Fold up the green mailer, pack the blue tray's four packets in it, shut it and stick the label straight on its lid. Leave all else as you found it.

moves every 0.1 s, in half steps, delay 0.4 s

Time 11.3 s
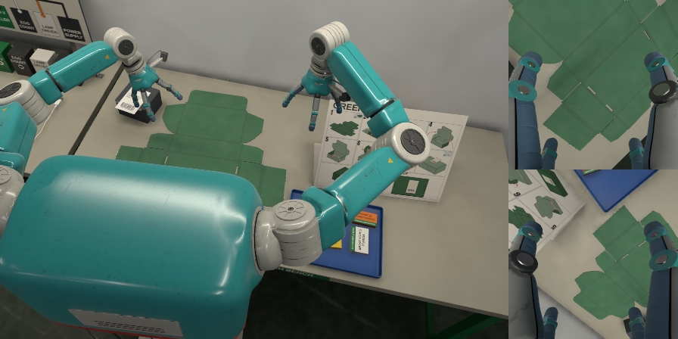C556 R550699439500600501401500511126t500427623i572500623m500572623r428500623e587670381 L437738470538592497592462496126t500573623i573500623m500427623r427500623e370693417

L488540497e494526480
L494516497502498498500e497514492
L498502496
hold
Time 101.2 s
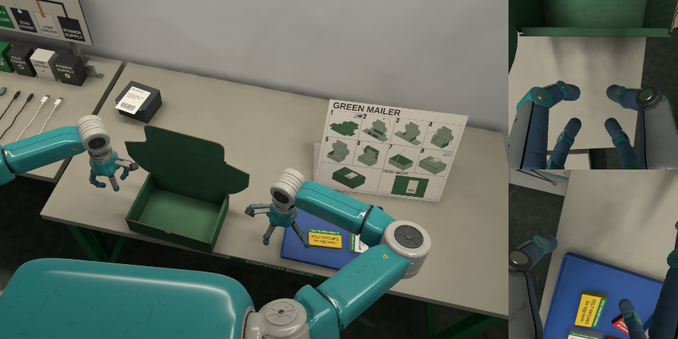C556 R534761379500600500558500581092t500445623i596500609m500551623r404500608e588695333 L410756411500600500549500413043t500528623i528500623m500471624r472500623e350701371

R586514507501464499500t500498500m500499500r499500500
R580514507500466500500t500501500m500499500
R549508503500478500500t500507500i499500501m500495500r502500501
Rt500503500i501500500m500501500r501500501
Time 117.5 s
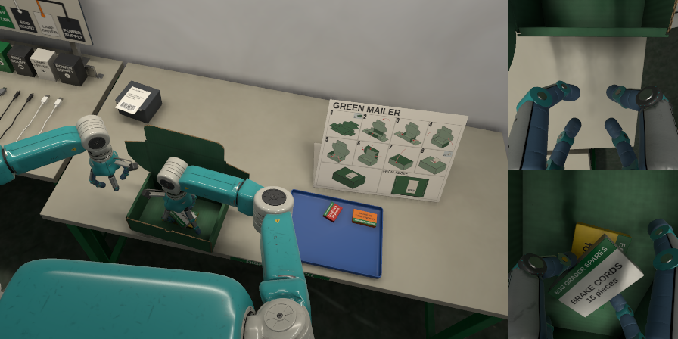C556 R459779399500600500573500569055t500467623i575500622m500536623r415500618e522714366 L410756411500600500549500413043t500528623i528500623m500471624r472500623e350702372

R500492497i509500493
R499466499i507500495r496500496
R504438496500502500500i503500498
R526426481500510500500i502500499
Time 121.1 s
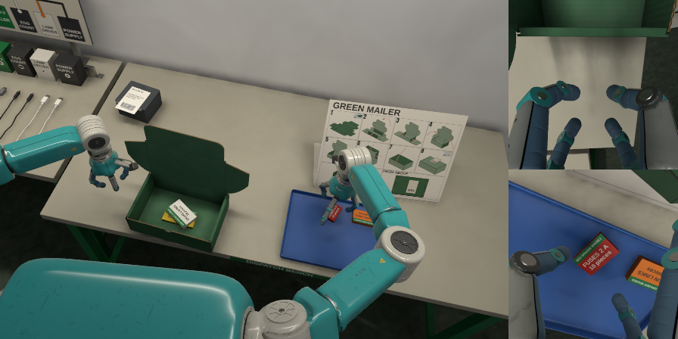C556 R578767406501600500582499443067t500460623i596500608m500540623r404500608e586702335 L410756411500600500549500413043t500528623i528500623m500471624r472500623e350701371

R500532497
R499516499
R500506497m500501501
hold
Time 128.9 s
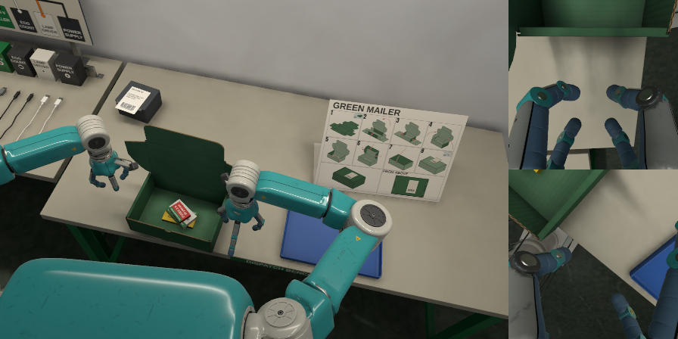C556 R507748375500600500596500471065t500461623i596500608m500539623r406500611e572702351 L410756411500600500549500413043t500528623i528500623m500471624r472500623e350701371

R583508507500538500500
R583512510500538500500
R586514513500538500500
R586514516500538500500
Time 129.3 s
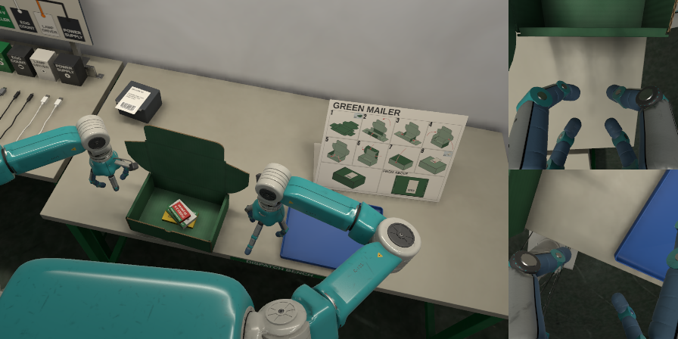C556 R524750375500600500583500445065t500461623i596500608m500539623r406500611e584699339 L410756411500600500549500413043t500528623i528500623m500471624r472500623e350701371

R586516518501538499500
R588518521501538499500
R588518524500538500500
R588518527500538500500
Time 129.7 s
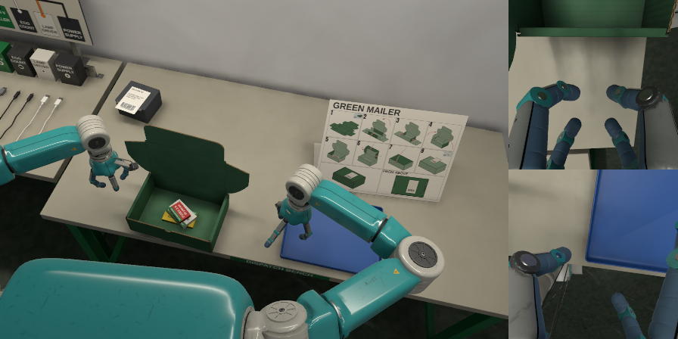C556 R542753377500600500564500423065t500461623i596500608m500539623r406500611e592697327 L410756411500600500549500413043t500528623i528500623m500471624r472500623e350701371

R590520528500538497500
R590520531500538497500
R590520531500538500500
R591520533500538500500
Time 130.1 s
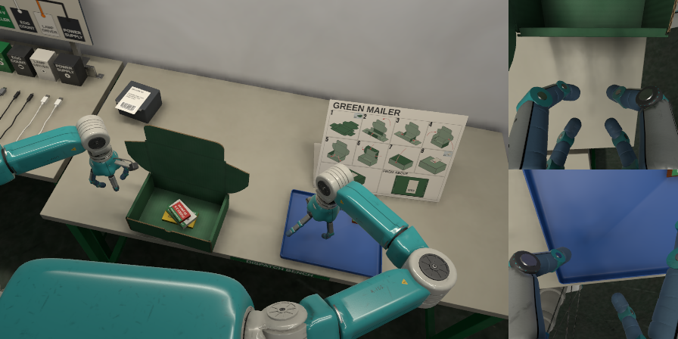C556 R561757382499600500540500408065t500461623i596500608m500539623r406500611e596695320 L410756411500600500549500413043t500528623i528500623m500471624r472500623e350701371

R589520534501538499500
R585518535501538499500
R585518535501538499500
R577516532500534497500
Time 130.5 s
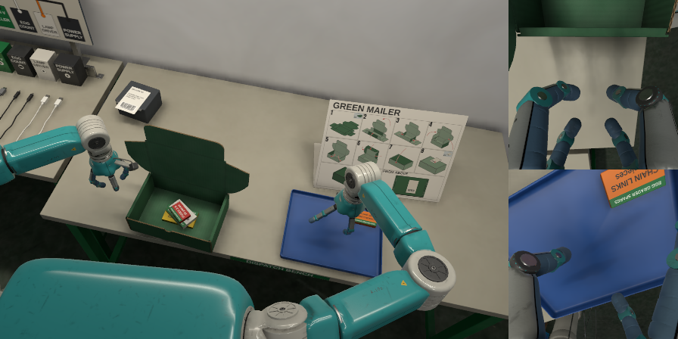C556 R581762389500600499512499401065t500461623i596500608m500539623r406500611e596697319 L410756411500600500549500413043t500528623i528500623m500471624r472500623e350701371

R547508519499520499500
R515500505
R503496497501502499500
hold
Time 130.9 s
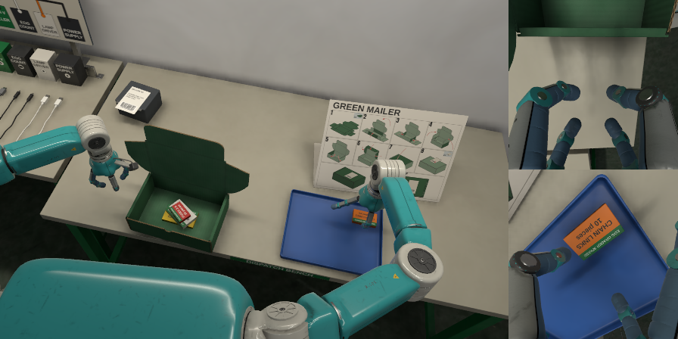C556 R600766397500600500483500401065t500461623i596500608m500539623r406500611e593701325 L410756411500600500549500413043t500528623i528500623m500471624r472500623e350701371

hold
hold
hold
R500496500
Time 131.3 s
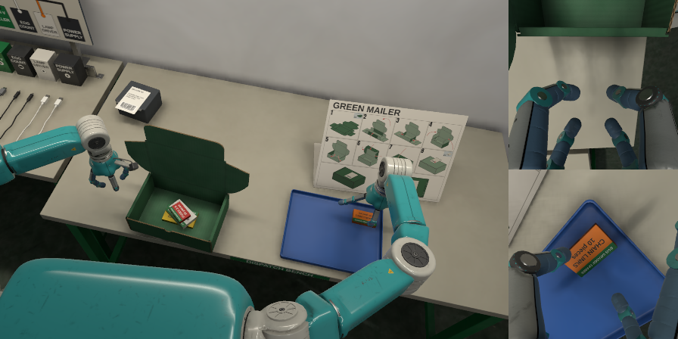C556 R604767398500600499477499403065t500461623i596500608m500539623r406500611e590702328 L410756411500600500549500413043t500528623i528500623m500471624r472500623e350701371

hold
hold
hold
R499522496500502500500t500495500m500504500
R497546494500504500500
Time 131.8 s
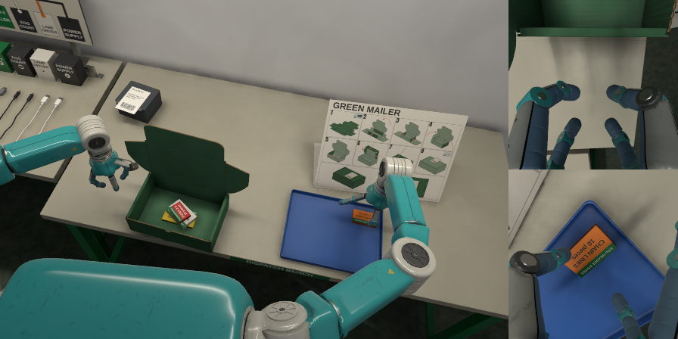C556 R604767399500600500477500403065t500461623i596500608m500539623r406500611e590702328 L410756411500600500549500413043t500528623i528500623m500471624r472500623e350701371

R496552493m500504500
R497542497
R499536496
R499530499
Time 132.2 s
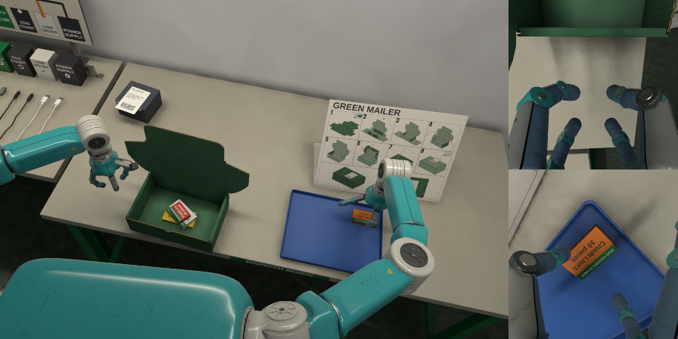C556 R604771398500600499476499403068t500459623i596500608m500541623r406500611e590703329 L410756411500600500549500413043t500528623i528500623m500471624r472500623e350701371

R501516499
R499504499
hold
hold
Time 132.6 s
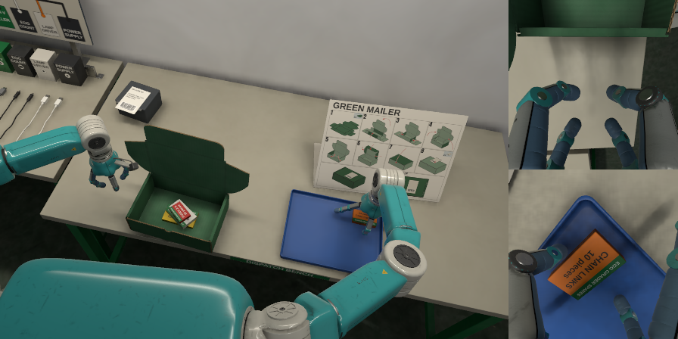C556 R603780398500600499476499403073t500456623i596500608m500543623r406500611e588708330 L410756411500600500549500413043t500528623i528500623m500471624r472500623e350701371

Rt500504500m500496500r497500498
Rt500512500m500488500
Rm500488500
Rt500512500m500488500
Rt500496500m500488500
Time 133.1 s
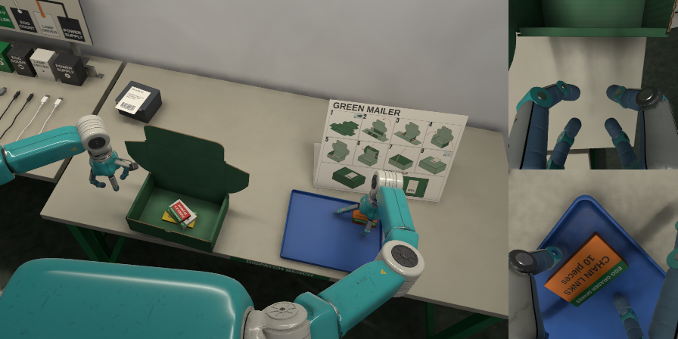C556 R603782398500600499476499403074t500456623i596500608m500543623r406500611e588709330 L410756411500600500549500413043t500528623i528500623m500471624r472500623e350701371

Rm500488500
Rt500501500m500496500
Rt500510499i499500501m500497498r501500501
Rt500516497i496500504m500491495r505500504
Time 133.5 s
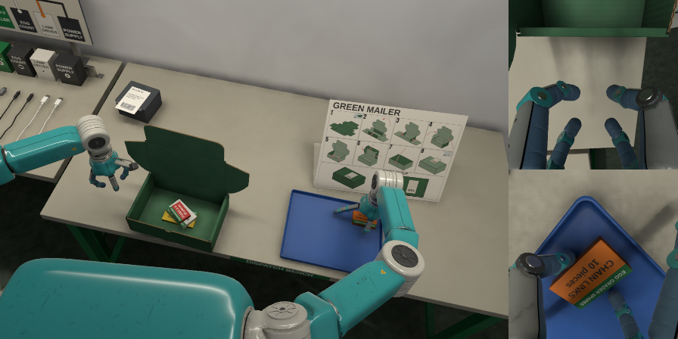C556 R603782398500600499476500403052t500467623i596500608m500532623r404500609e588709330 L410756411500600500549500413043t500528623i528500623m500471624r472500623e350701371

Rt500518495i495500504m500483492
Rt500514495i495500504r505500504
Rt500514496i495500504m500481492r505500504
Ri495500504r505500504
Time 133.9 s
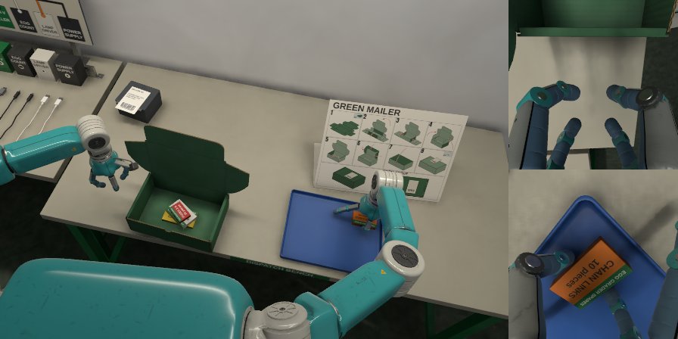C556 R603782398500600499476499403043t500467623i596500609m500524623r404500609e588709330 L410756411500600500549500413043t500528623i528500623m500471624r472500623e350701371

Ri494500504r506500504
Rt500513495i494500504r506500504
Ri494500504r506500504
Ri494500503r506500503
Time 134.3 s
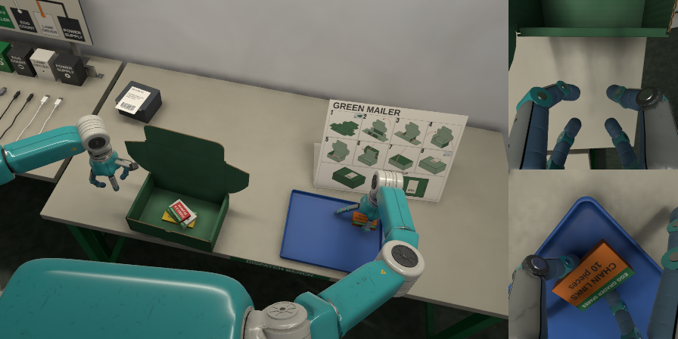C556 R603782398500600499476499403039t500472623i591500613m500524622r409500613e588709330 L410756411500600500549500413043t500528623i528500623m500471624r472500623e350701371

hold
Rr504500502
Ri496500502r505500502
R499494499
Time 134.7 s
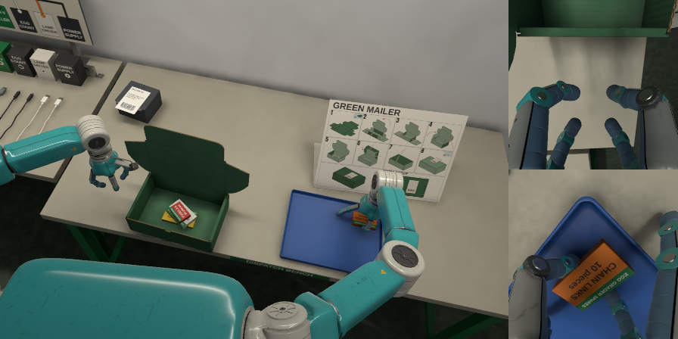C556 R603782398500600500476500403039t500472623i584500618m500525622r416500618e588709330 L410756411500600500549500413043t500528623i528500623m500471624r472500623e350701371

R489474497
R473450495
R444442490
R416446486
R403454484
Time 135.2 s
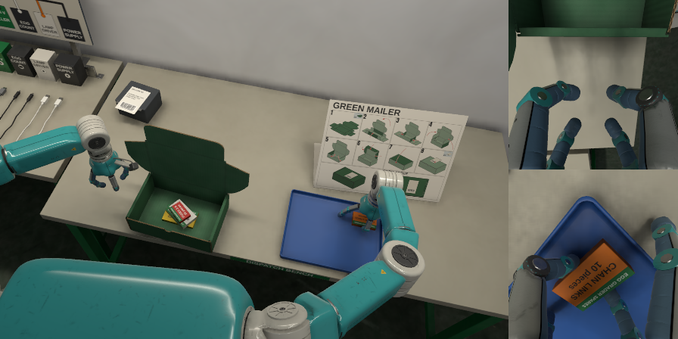C556 R603782398500600499476499403039t500472623i578500621m500525622r423500621e588709330 L410756411500600500549500413043t500528623i528500623m500471624r472500623e350701371

R400458484
R400460484
R399462482
R396466482
